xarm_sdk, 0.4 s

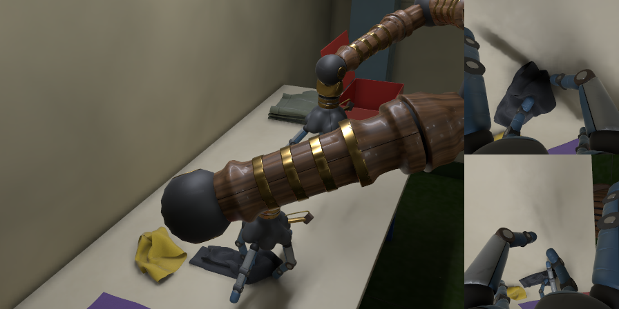R 481 -289 178, 0 1 -100, -44 90 1, 35, tips 0 -27 179, 143 0 160, 0 27 179, -143 0 161. L 529 49 25, 7 -1 -100, -99 8 -7, 54, tips 0 37 179, 144 0 159, 0 -37 178, -146 0 158. Base. Camera 136 910 870, 42 -77 -47, -89 -46 -4
right.set_servo_cartesian([480.6, -289.2, 178.5, 179.7, 0.2, -154.1])
right.set_gripper_position(152)
right.move_thumb(0.0, -27.1, 178.9)
right.move_index(143.4, 0.1, 159.9)
right.move_middle(0.0, 27.4, 178.7)
right.move_ring(-142.7, 0.1, 160.5)
left.set_servo_cartesian([529.3, 49.3, 24.9, -175.8, -0.1, -94.7])
left.set_gripper_position(237)
left.move_thumb(0.0, 37.0, 178.5)
left.move_index(144.2, 0.0, 159.2)
left.move_middle(-0.2, -37.1, 178.1)
left.move_ring(-145.6, 0.0, 157.6)
base.move(0.0, 0.0, 0.0)

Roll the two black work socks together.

right.set_servo_cartesian([480.6, -289.0, 178.7, 179.7, 0.2, -154.1])
right.move_index(147.3, 0.2, 156.0)
right.move_ring(-147.1, 0.1, 156.2)
left.set_servo_cartesian([534.8, 49.1, 23.4, -176.2, -0.1, -94.7])
left.set_gripper_position(178)
left.move_thumb(0.0, 28.1, 179.3)
left.move_index(146.5, 0.0, 157.2)
left.move_middle(-0.2, -29.9, 179.3)
left.move_ring(-145.7, 0.0, 157.6)
